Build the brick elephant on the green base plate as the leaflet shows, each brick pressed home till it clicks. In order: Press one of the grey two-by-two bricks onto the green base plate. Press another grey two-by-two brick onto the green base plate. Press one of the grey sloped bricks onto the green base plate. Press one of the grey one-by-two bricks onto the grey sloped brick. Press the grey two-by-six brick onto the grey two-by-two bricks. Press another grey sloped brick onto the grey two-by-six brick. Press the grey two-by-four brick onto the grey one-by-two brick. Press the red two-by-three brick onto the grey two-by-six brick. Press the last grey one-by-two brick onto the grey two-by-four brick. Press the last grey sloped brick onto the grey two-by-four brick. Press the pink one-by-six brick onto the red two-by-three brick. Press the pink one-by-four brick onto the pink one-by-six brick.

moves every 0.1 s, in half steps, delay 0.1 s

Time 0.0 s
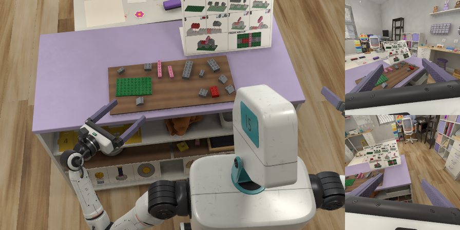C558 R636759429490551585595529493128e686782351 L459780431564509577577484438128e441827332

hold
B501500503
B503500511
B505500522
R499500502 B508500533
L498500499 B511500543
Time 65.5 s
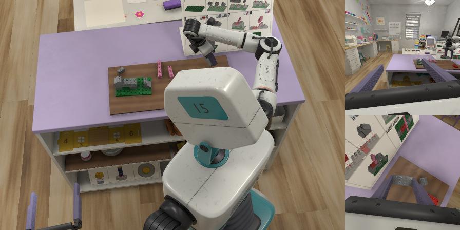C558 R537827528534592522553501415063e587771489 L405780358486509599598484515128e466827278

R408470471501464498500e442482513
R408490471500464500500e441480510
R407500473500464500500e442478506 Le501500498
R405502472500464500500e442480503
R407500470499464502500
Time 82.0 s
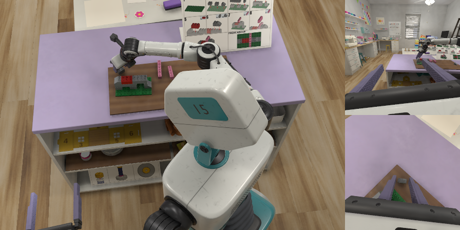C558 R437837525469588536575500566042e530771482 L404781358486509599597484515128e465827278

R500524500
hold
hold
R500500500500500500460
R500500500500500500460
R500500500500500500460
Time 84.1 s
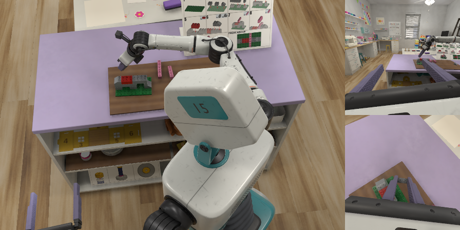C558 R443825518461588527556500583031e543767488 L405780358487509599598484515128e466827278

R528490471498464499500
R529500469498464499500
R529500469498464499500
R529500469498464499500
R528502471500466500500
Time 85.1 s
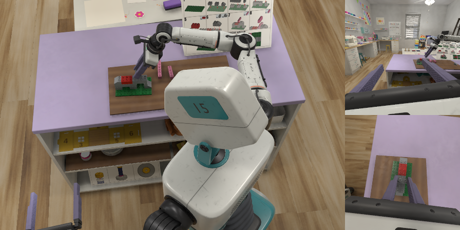C558 R458821503453588499497500600031e563769491 L405780358486509599598484515128e466827278

R500516500
hold
hold
R502500501
hold
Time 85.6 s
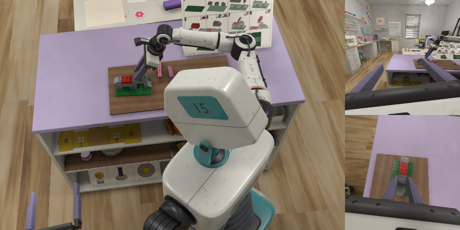C558 R458824503453588498495500600031e564770491 L405780358486509599598484515128e466827278

R500500500
hold
R500502500
R500504500
R500508500
R500512500
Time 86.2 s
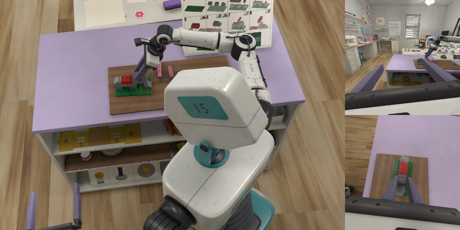C558 R458824503453588498495500600031e564770491 L405780358486509599598484515128e466827278

R500514500
R500516500
R500516500
R500514500500500497500
hold
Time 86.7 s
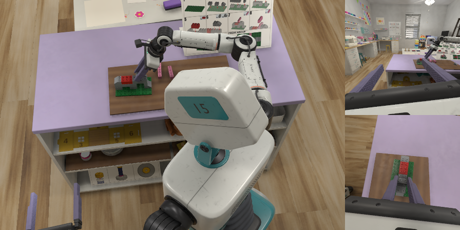C558 R458826503452588498496500600031e564771491 L405780358486509599598484515128e466827278

hold
R500508500498500499511
R500500500
hold
hold
hold
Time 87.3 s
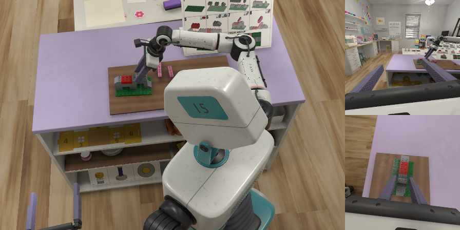C558 R458826503453588498496500600042e563771491 L404781358486509599598484515128e466827278

hold
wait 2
R507482501
R517468501501504498500
R548468504501512498500
R579480506500518497500
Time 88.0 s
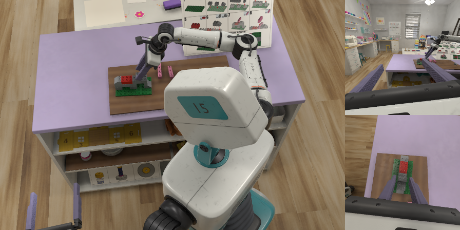C558 R461821503453588499498500600042e565769491 L404780358486509599598484515128e466827278

R599490506500520497500
R605496506500522497500
R606500507498522496500
R606502507498522496500
R606506507498524496500
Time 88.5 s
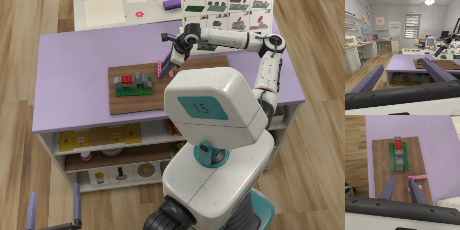C558 R489819505456589509519500598042e589768488 L405780358487509599598484515128e466827278

R606508507498524496500
R606516507497522495500
R606524507497522495500
R606528507498522496500
R606528507498522496500e571500439
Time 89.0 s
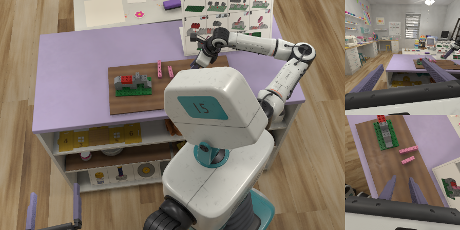C558 R518823507462591517540500591042e614766476 L405780358487509599598484515128e466827278

R606528507498524496500e562502437
R605528506498524496500e559500432
R599528506498522496500
R589528506498518496500
R559522503498512496500
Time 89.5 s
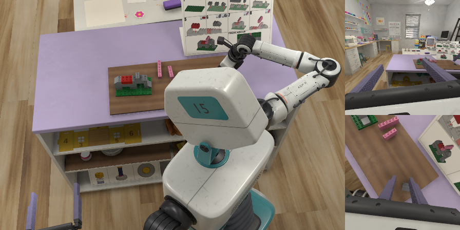C558 R547831509469592523559500581042e631766457 L405780358486509599598484515128e466827278

R527516501
R509508502
R502502501500502500500
R500500500
hold
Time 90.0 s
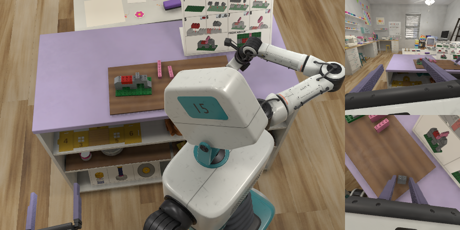C558 R553834509471593524563500578042e635765452 L405780358486509599598484515128e466827278

R500502500
R500514500
R500526500
R500534500
R500534500
R500522500
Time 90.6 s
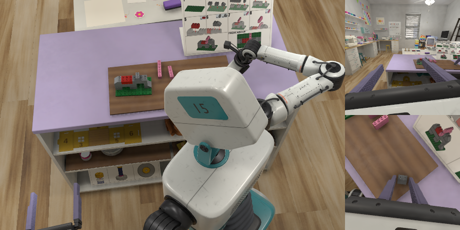C558 R553839509471593523563500578042e634764452 L405780358486509599598484515128e466827278

hold
hold
R500500500500500500460
R499500502500500500460
R499500502500500500460
R500500500500500500460
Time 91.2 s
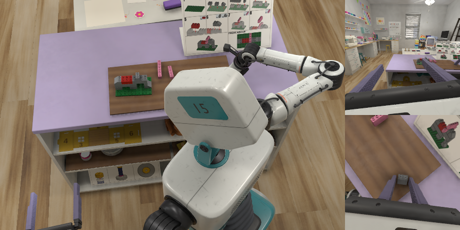C558 R553842509471593524563500578041e634764453 L405780358486509599598484515128e466827278

hold
hold
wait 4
R500482500
R500460500e502508494
R500438500e502510494
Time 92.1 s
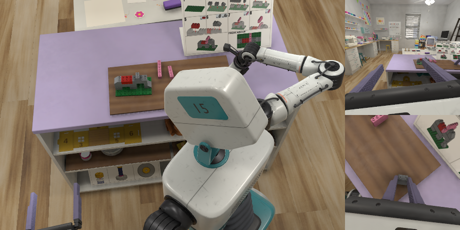C558 R553840509471593524563500578031e634764453 L405780358486509599598484515128e466827278

R496424499e502506497
R477420497500494500500e489504517
R451426497500488500500
R424448496498482499500
R404472493498478499500
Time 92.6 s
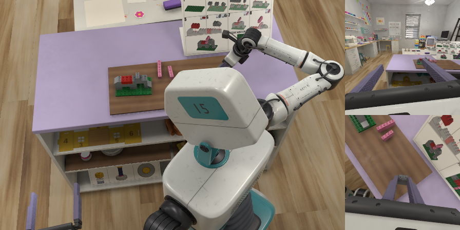C558 R548821509470593523559500580031e632766456 L405780358486509599598484515128e466827278

R395490494500476500500
R395498494502476501500
R394500493502474501500
R394500493502474501500
R395500494500476503500
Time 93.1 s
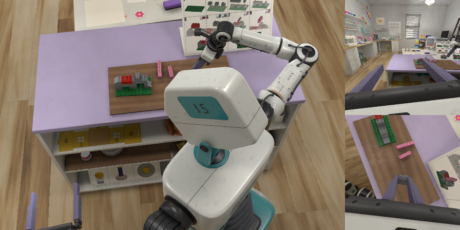C558 R519817507466593514539500592031e613766476 L405780358486509599598484515128e466827278

R395500494500476503500
R395500491502476501500e408500543
R395500491502476501500e404498534
R395498494502476501500e402500528
R397500493502476501500e403502520
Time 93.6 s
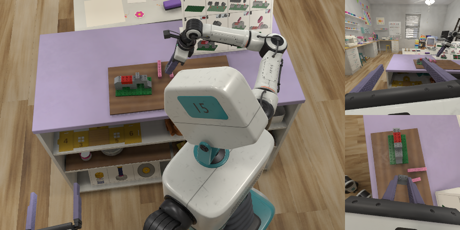C558 R490817505464593506516500599031e587767489 L405780358486509599598484515128e466826278

R401500494500476503500e406500513
R412500495500480503500e417500506
R443498498502488501500e444500500
R474500500502494501500e474500500
R494508501e497502500
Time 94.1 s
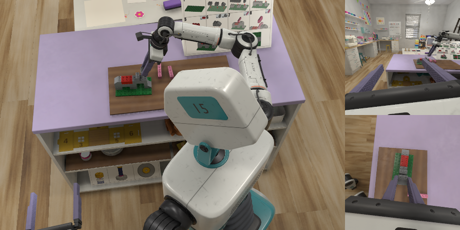C558 R465817503463593499496500600031e563767491 L404781358486509599597484515128e465827278

R500516500
R500512500
hold
hold
R500508500
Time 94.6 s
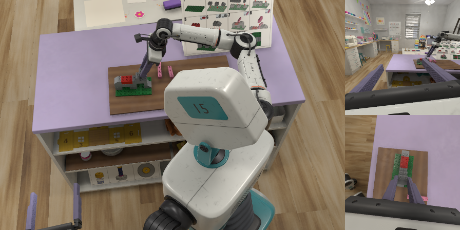C558 R464819503462593499496500600031e563768491 L405780358486509599598484515128e465827278

R500514500
R500518500
R500516500
R500516500
R500516500
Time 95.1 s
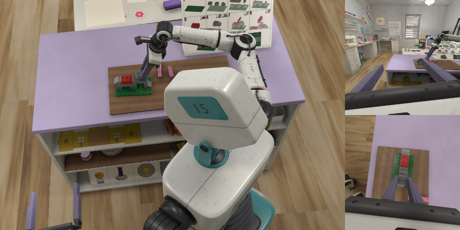C558 R464823503462593498496500600031e563769491 L405780358486509599598484515128e465827278

R500516500
R500514500
R500518500
R500526500
R500524500
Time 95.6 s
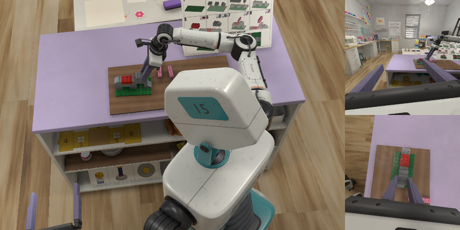C558 R464826503462592499496500600031e564771491 L405780358486509599598484515128e465827278

R500522500
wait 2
R500512500500500497511
R500502500
R500500500
hold
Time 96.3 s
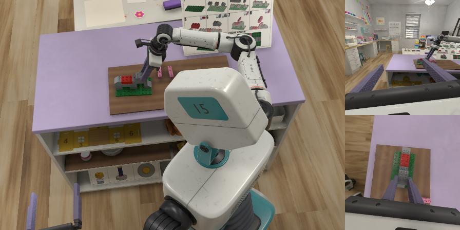C558 R464826503463593498496500600042e563771491 L404781358486509599598484515128e465827278

hold
hold
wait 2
R500482500
R502468504
R510470513499500502500
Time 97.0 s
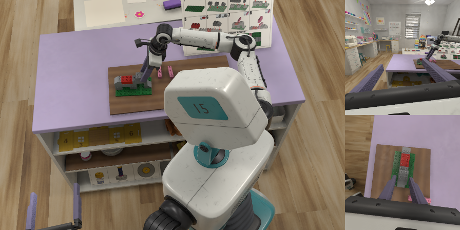C558 R464825503463593499496500600042e563770491 L405780358486509599598484515128e465827278

R522482527500500503540
R534496547499500504540
R544512560499498504540
R548540565501500506540
R548560563501500506540
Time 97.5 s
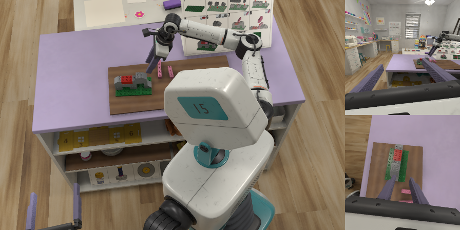C558 R473822515459591498495500600067e572771491 L405780358486509599598484515128e465827278

R539560551499500504528
R527544537499500504500
R514522518
hold
R500500500
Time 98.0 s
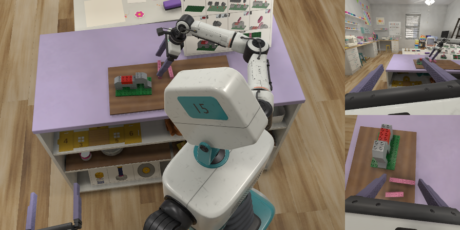C558 R481834525456590497495501600106e576775491 L405780358486509599598484515128e465827278

hold
R500502500
R500512500
R500526500
R500536500
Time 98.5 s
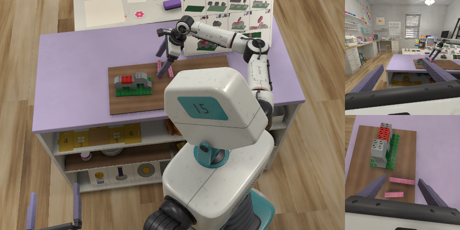C558 R481837525456590497495500600106e576776491 L405780358486509599598484515128e465827278

R500536500
R500522500503500500500
hold
R500500500500500500500
R500500500500500500460
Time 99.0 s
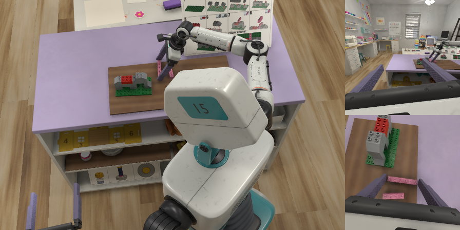C558 R481842525456590498495499600106e576777490 L405780358486509599598484515128e465827278

R500500500500500500460
R500500500500500500460
hold
R500500500500500500460
R500500500500500500490
R500500500500500500490
R500500500500500500490
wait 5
R500482500
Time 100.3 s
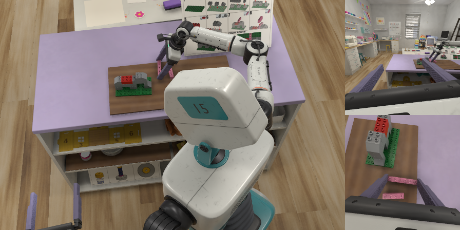C558 R481842525456590499495499600095e576777490 L405780358486509599598484515128e465827278

R500460500
R500438500e500474503
R498424499e498470503
R483418486e488474503
R463424469498500499500e471474505
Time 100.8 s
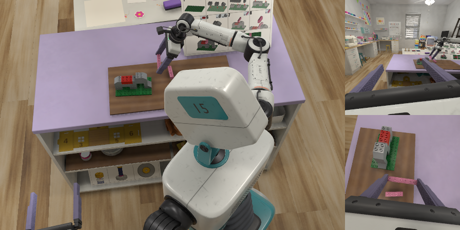C558 R480827525456590499495499600095e575771491 L405780358486509599598484515128e466827278

R443446453
R426472439
R419492434
R422498437
R438500446
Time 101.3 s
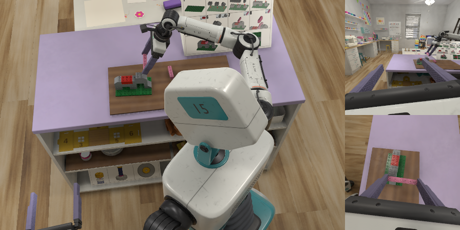C558 R464817511457590498495500600095e564768492 L405780358486509599598484515128e465827278

R456500463
R476508482
R492516494499500502500
R500512500
hold
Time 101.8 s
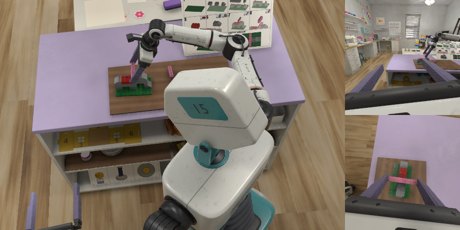C558 R454819502457590498495500600095e556769491 L405780358486509599598484515128e465827278

hold
hold
R502508501
R500514500
R500516500
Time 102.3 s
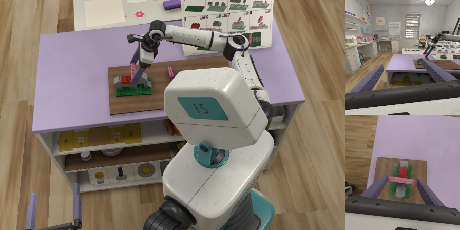C558 R454820503456590498495500600095e556769491 L405780358486509599598484515128e465827278

R500516500
R500518500
R500518500
R500514500
R500514500
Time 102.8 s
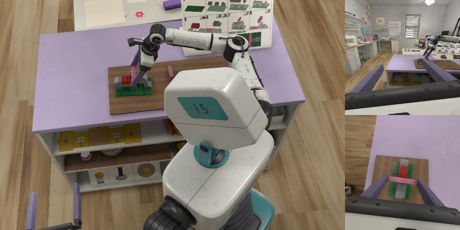C558 R454825503456590498495500600095e557772491 L405780358486509599598484515128e465827278

R500514500
R500516500
R500516500
hold
hold
R500506500500500497511
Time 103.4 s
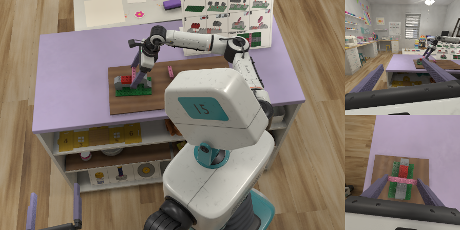C558 R454826503456590498495500600095e557772491 L405780358486509599598484515128e465827278

R500500500
hold
hold
hold
hold
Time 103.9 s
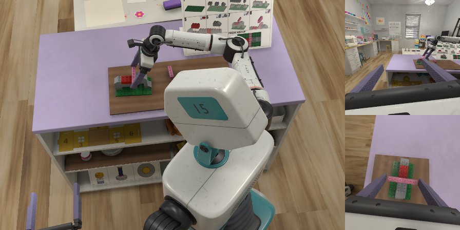C558 R454826503457590498495500600106e557772491 L405780358486509599598484515128e465827278

hold
R506482502
R515468507500498500500
R540470516500496500500
R566484529500494500468
R582502538500492500500
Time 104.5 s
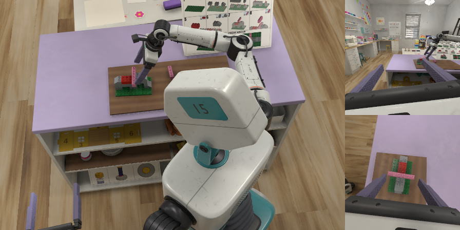C558 R460820505457590497493500600106e560770491 L404780358486509599598484515128e465827278

R587524538498490499500
R587534538498490499500
R587538538500490497500e566504491
R584540535501492498500e559500490
R575538534501494498500
